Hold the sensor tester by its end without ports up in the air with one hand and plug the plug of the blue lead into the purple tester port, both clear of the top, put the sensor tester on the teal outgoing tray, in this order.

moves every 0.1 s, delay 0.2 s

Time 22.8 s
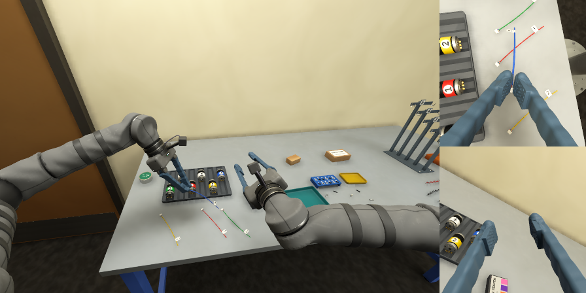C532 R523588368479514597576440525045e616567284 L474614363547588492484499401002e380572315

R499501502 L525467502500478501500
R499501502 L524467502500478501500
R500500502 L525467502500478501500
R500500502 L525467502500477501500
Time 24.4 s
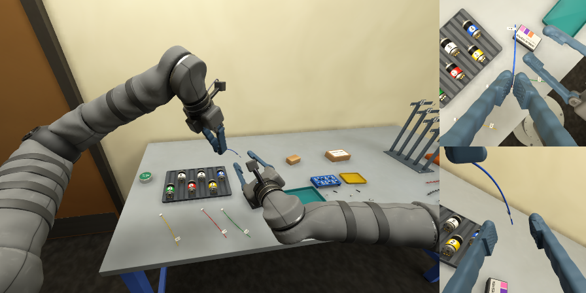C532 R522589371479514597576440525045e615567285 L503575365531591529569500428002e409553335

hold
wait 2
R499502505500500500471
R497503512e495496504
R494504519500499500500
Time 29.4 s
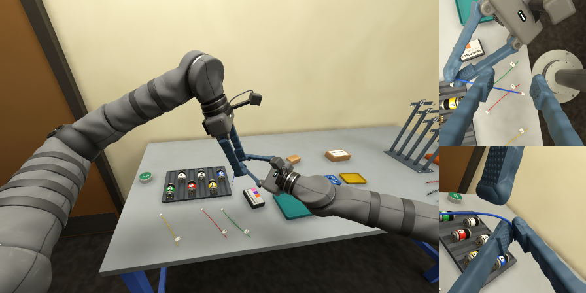C532 R517588372429508570550435557000e626568275 L517578347538592493478502403050e418554338

R501499485504479500500e492546491 L512502486500524500500
R501498486503480500500e489534497 L511502486500524500500
R500497487503481500500e489521502 L511503486500523501500
R500497488502483501500 L511502486500523501500
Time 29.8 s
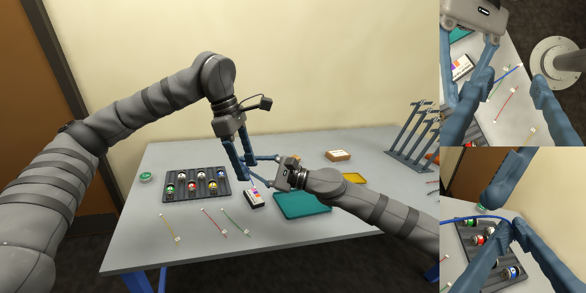C532 R517588367413506550533432566000e627584270 L521578342534593483451502413050e423552340

R500497489502485501500 L511502485500523501500
R500498491502488500500 L511502486500523501500
R500498492501490500500 L510503486500523501500
R500499494501492500500 L511502486500523501500
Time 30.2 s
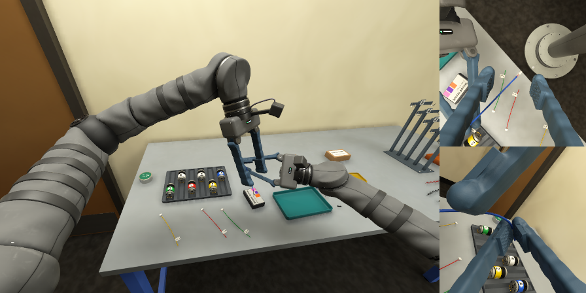C532 R518587363405505532520430569000e623589271 L525579337527593474429501430050e430549341

R500499495501494500500 L510502486500523501500
R500499497501496500500 L510502488500521501500
R500499498500497500500 L508501489500518500500
R500500499500498500500 L506501492500513500500
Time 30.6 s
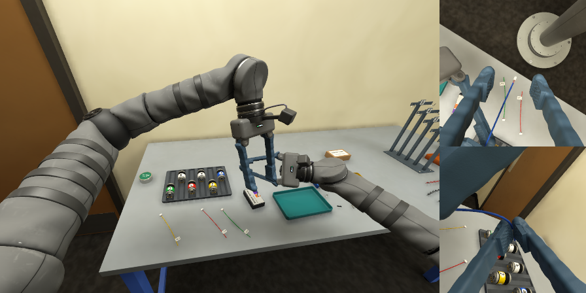C532 R518587361403505523513429569000e622589273 L529580332518593468412500452050e438546341

hold
hold
hold
hold
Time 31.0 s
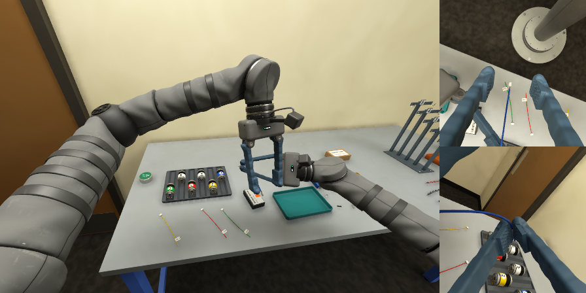C532 R518587361402505521512429569000e621589273 L531580330513593466406500465050e443543341

hold
hold
L500503501497500499472
L500505502493500497500
L499508503489500494500
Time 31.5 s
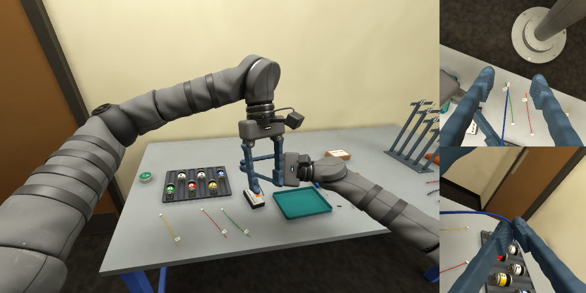C532 R518587361402505521512429569000e621589273 L531580330513593466406500465050e443543341

L499510504485500492500
L499511504483500491500
L499512504482500491500
L500511504483500491500
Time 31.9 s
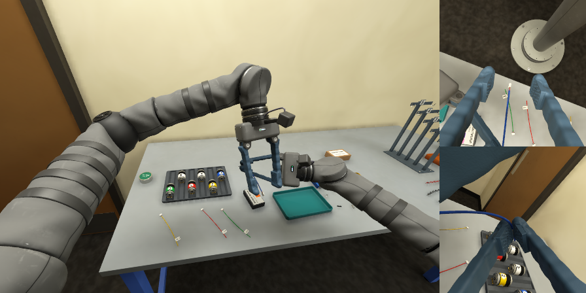C532 R518587361402505521512429569000e621589273 L530582331518588456406501465050e441549342

L500511504483500491500
L500511505483501491500
L499511505483501491500
L499510504485500492500
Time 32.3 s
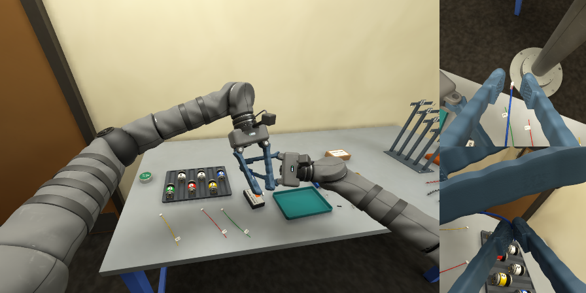C532 R518587361402505521512429569000e621589273 L530586332526575439406504465022e438559342

L499508503488500494500
L500505502492500497500
L500502501
hold
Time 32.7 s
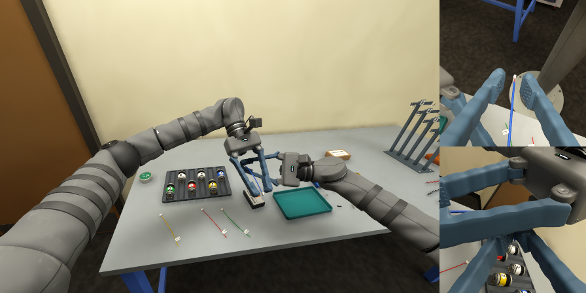C532 R518587361402505521512429569000e621589273 L530590333532559426407506465022e438567342

hold
L499500499497500499478
L499499499494500498500
L499499499494500498500
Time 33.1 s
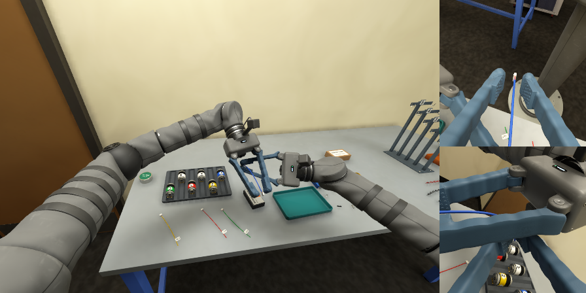C532 R518587361402505521512429569000e621589273 L530590334532556424407506465022e438568341

hold
hold
hold
hold
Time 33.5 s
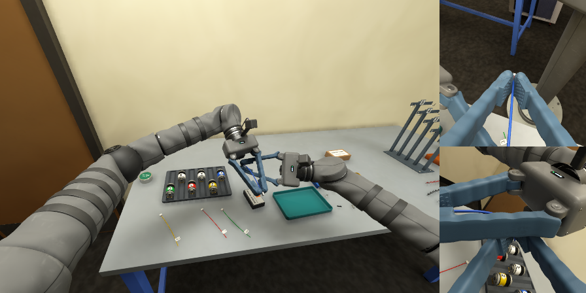C532 R518587361402505521512429569000e621589273 L530590333533551421407505464000e438570341

R500500500500500500514
hold
hold
hold
hold
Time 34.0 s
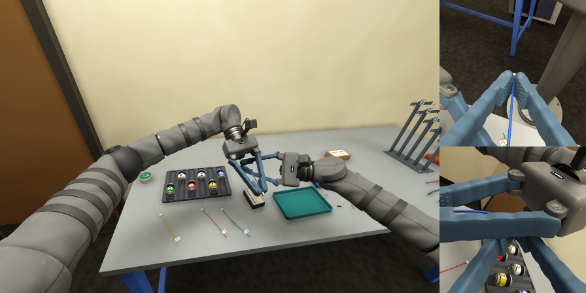C532 R518587361402505521512429569000e621589273 L530590333533551421407505464000e438570341

hold
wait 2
R504500499 L500499500
R510499498 L500497500
R523499495 L500493500
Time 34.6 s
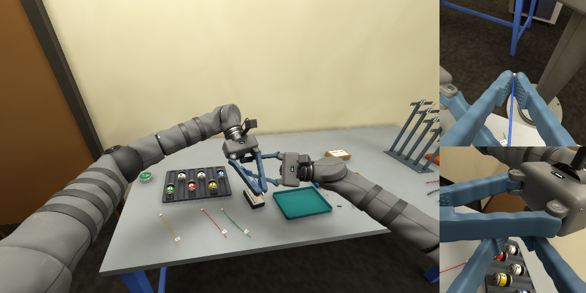C532 R518587361402505521512429569015e621589273 L530590333533551421407505464000e438570341

R538498493 L500489500
R543498491 L500487500
R537498493 L500489500
R524499495 L500493500
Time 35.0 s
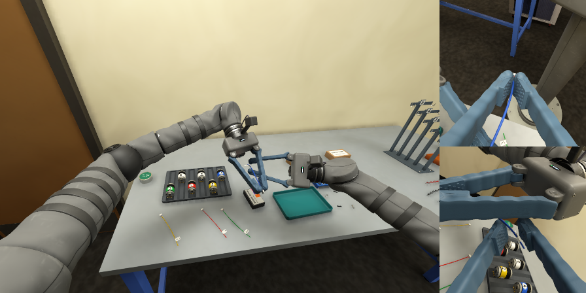C532 R527586359402505521512429569015e624588270 L530587333533551421407505464000e438569341

R512499498
hold
hold
hold
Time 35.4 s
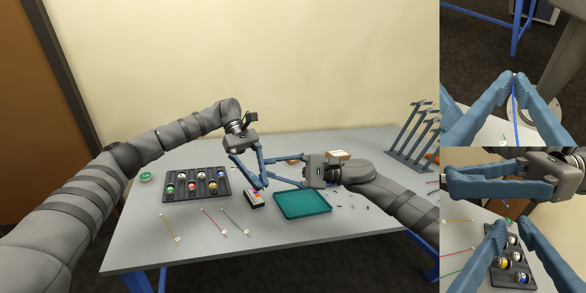C532 R535586357402505521512429569015e629587265 L530585333533551421407505464000e438568342

hold
R500503501502497496540 L499499498
R500508502503495493540 L498498497
R500513504506492488540 L498497496
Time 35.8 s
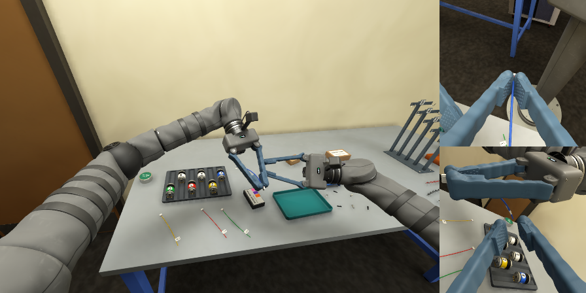C532 R535586357402505521511429569015e629587265 L530585333533551421407505464000e439568342

R500517504507490485540 L498498496
R501518505508488483540 L498498496
R501519505508488482536 L498498496e497505499
R502519506508487482500 L498497496
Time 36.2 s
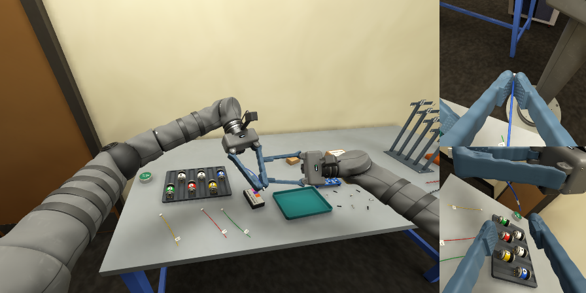C532 R535590358402517512495424565054e626583270 L529584332533551421407505464000e437568341

R502519506508488482500 L498497495
R502519506508488482500 L497496495
R502519506508488482500 L496496494
R502519507509487482500 L496496493
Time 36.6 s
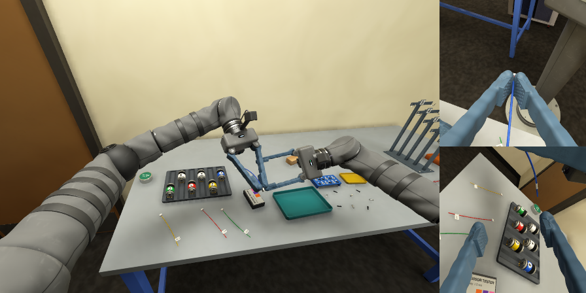C532 R535597360407537500470422554080e621575279 L528583331533551421407505464000e437569341

R502519507509487482500 L496496492
R502519506509488482500 L496496492
R503519506508488482500 L496495492
R503519506508488482500 L496495493
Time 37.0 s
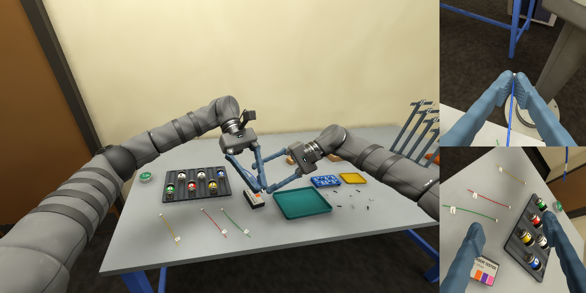C532 R536604362417556492446426540080e613567286 L527582328533551421407505464000e435570341

R503518507509488481500 L496496493
R503518507509488481500 L496496493499500500500
R503518507509488482500 L495495492
R503519507508488482500 L495495492
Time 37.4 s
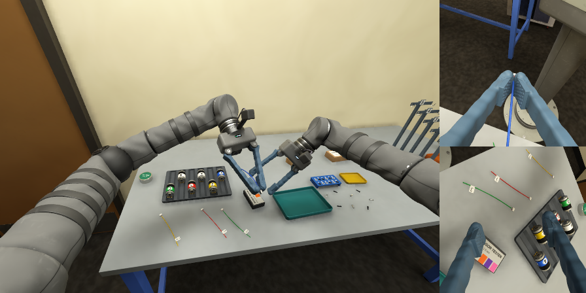C532 R537610364433573487427436524080e606560292 L526580326533551421407505464000e433570341

R503519507508487482500 L496495492
R503518508509487482500 L496496492
R503517508509487482500 L496496493
R504517508509488482500 L496495493
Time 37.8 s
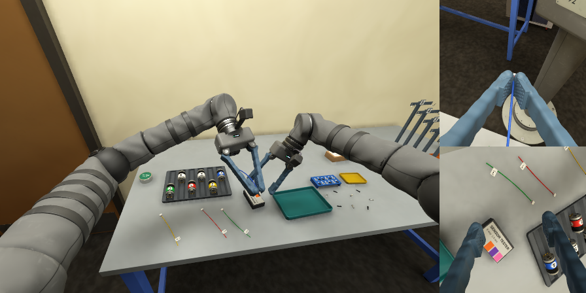C532 R538617367452586486412452506080e598555296 L524579323533550420407505464000e430571340

R504517508509488482500 L496495493
R504518508509488482500 L497496493
R503517508509488482500 L497497494
R503518508508488483500 L497497495
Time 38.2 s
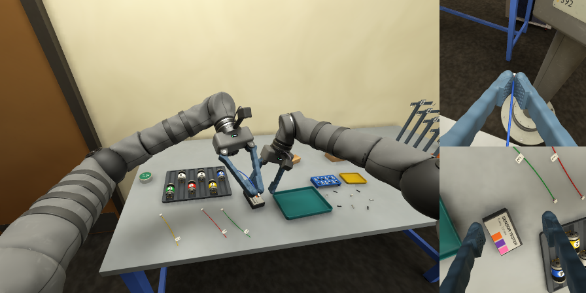C532 R539623370473596490405472489080e590552299 L523577320533551420407505464000e429571340

R502519509508489484500 L498497496
R501523510506491487500 L498498496
R499527511505494491500 L498498496
R498527510502497495500 L498498496
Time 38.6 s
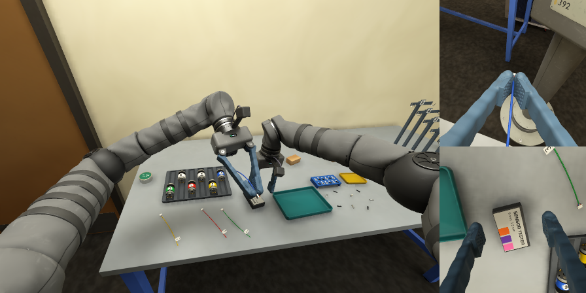C532 R540629372493600497404493473080e584550301 L522576319533550420407505464000e428571340

R498524509 L498497496
R498515506
hold
hold
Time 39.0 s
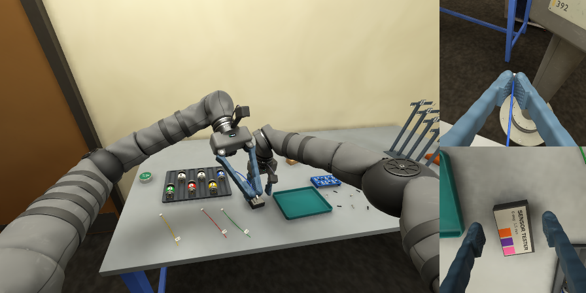C532 R540638376500600499405499470080e577554303 L521575317533550420407505464000e427571340

hold
R501502496
R502505492501499500500
R503509491
R502512492
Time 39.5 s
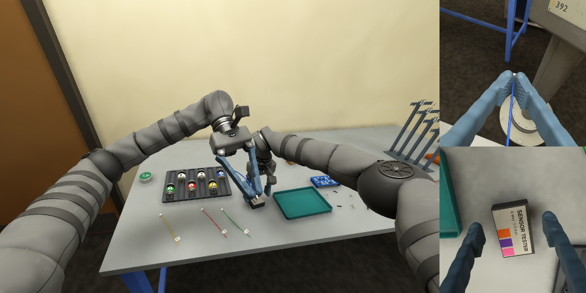C532 R540639376500600499405499470080e576556303 L521575317533550420407505464000e427571340

R501515495
R500516497
R500515499
R500512500
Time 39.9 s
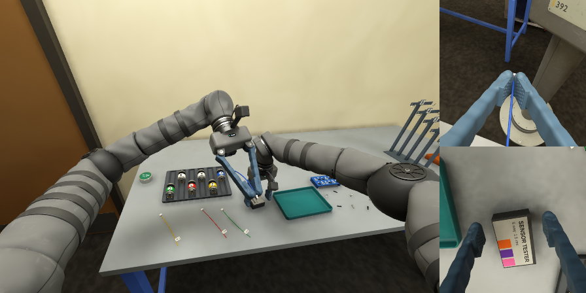C532 R540643373500600500405500469080e580557303 L521575317533550420407505464000e426571340

R500508500
hold
hold
hold
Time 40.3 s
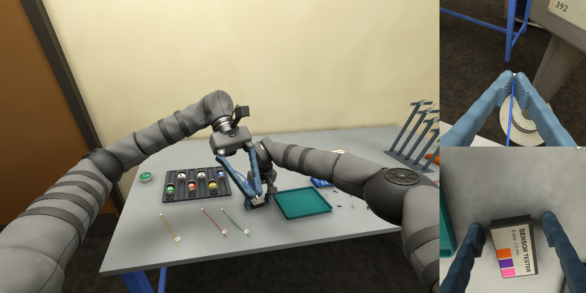C532 R540647373500600500405500469080e580559303 L521575317533550420407505464000e426571340

R500500500500500500460
R500500500500500500460
R500500500500500500460
hold
R500500500500500500460
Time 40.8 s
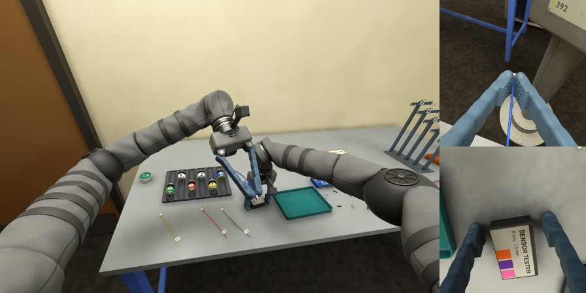C532 R540647373500600500405500469077e580560303 L521575317533550420407505464000e427571340

R500500500500500500490
R500500500500500500490
R500500500500500500490
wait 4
R500490500 L503501502500500497500
R500480500 L507502505500500494500
R501467500500499500500 L510503507500500491500
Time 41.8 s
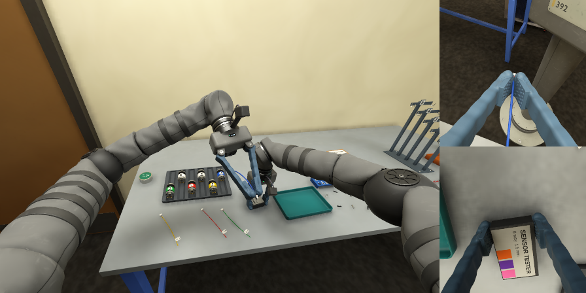C532 R540647373500600500405500469053e580560303 L521575317533550420407505464000e426571340

R502461497500498501500 L512504508500500490500
R504462493500494504500 L515505509500500488500
R506467487501490506500 L517505511499500487500
R509473482502485508500 L518505512499499485500
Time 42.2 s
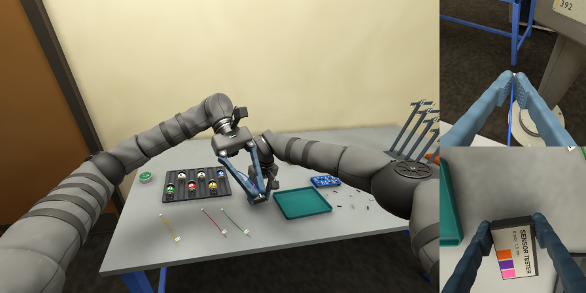C532 R541638373500600500405500468053e581554302 L524576319538547420408513464000e427574339

R511478479503482510500 L518505513499499485500
R511481477503480511500 L517506512500499485500
R512482476503480511500 L518506512500500485500
R512481475503480511500 L518505512500500485500
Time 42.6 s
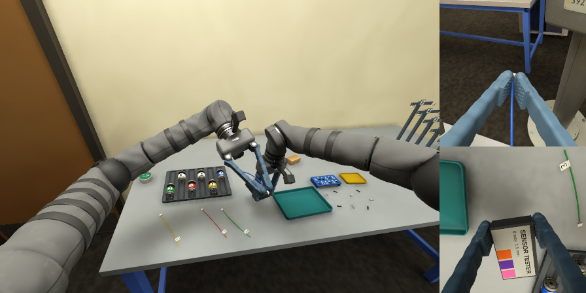C532 R543628367491600502412493453053e594547297 L530578323545539420411528464000e430579339

R512481475502480511500 L518505512499500485500
R512482475502479511500 L518505512499499485500
R512482475502479511500 L517505512499499486500
R512482475503480511500 L517505511500499486500
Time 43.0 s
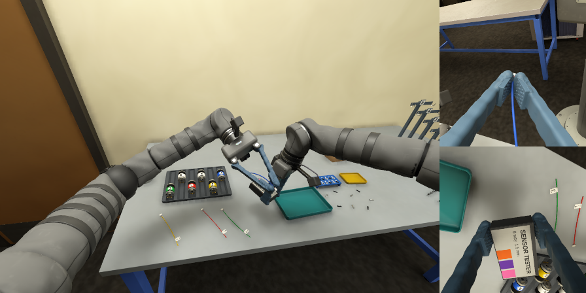C532 R547622359478598503427486433053e609546289 L536580327551530420417543464000e434584338

R512482475503480511500 L517505510500500486500
R512482475503480511500 L516505508500500487500
R512482475503480511500 L515504506499500489500
R512481475503480511500 L515503503499500490500
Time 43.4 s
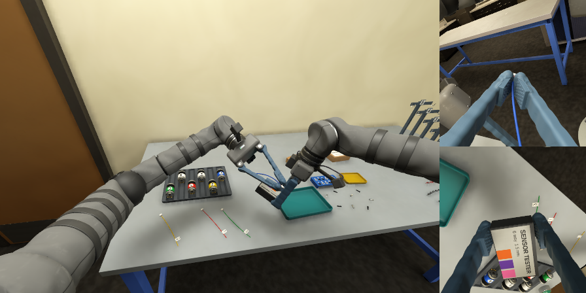C532 R551616350465594500448480417053e620547281 L542581331556520420426557463000e439588337

R513481475503479511500 L514502501500500491500
R513481475503479511500 L513502498500499492500
R512482475503479511500 L512501496500499494500
R512482474503480511500 L512501493500500495500
